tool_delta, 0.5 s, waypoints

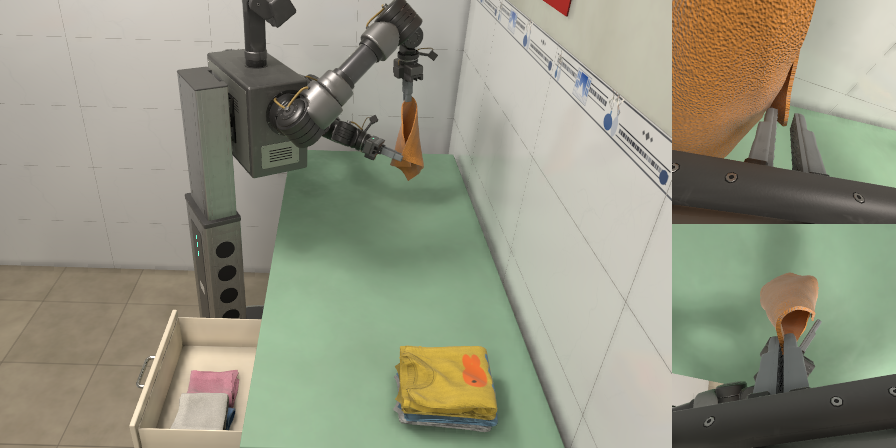R 258 662 1867, 8 100 4, 44 0 -90, 3. L 244 851 1807, 91 24 -33, -27 -24 -93, 16. Base. Camera 1838, 2 53 85, 100 -3 0

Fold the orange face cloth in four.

R500500500500500500497 L500498501500500500485 B500500500
